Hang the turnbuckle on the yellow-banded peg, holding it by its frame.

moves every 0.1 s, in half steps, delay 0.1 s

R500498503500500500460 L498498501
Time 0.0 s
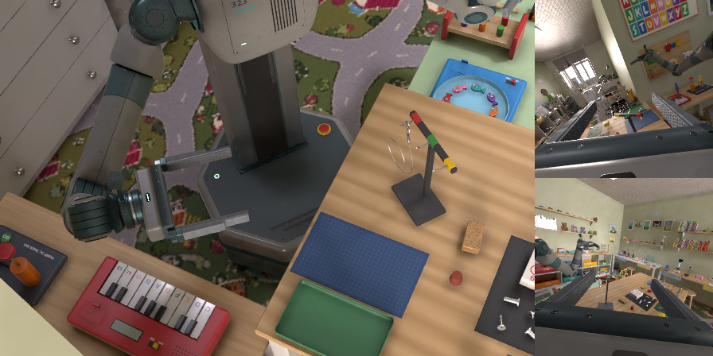C558 R454787422597507524524501403128e360848452 L572794521442507419422524558128e593869596

R501502509498500501460
R514510517496500505460
R538524529492500513460
R560538546488498521460
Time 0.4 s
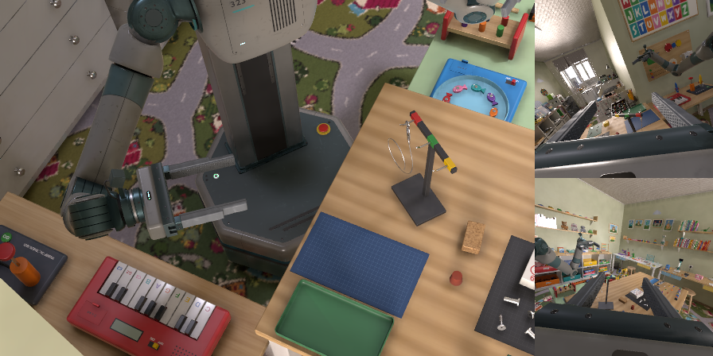C558 R455788424597509524524500403072e360848452 L572794522442507419422524558128e592869596

R579550562484498529482
R591560572482498533500
R599566579478498535500 L498498504
R604570583480498537500
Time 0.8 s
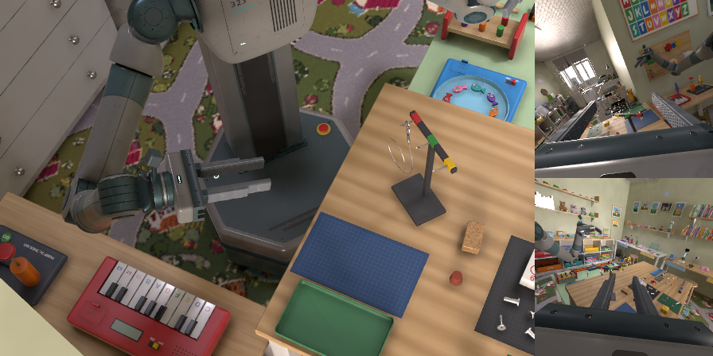C558 R468796432594525524525496403039e362845450 L572794521442507419422524558128e592869596

R604570583478498538500e565472461
R604570583478498538500e582468456
R602570584478498538500e596466456
R601570583476498539500e611460455
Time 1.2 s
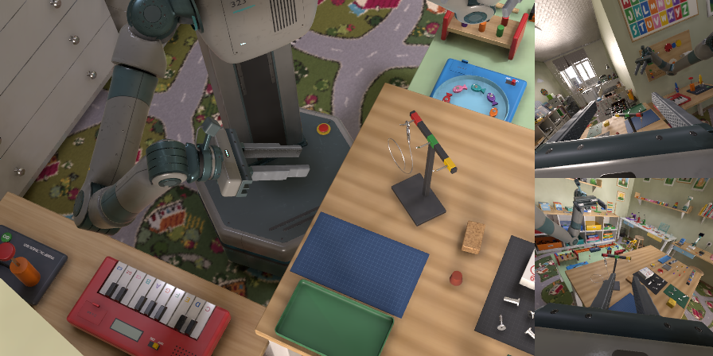C558 R484807445587546521528491404039e370841444 L572794522442507419422524558128e592869596

R601568583476498539500
R600568581476498539500
R594566576475498540500
R584562570474498543500
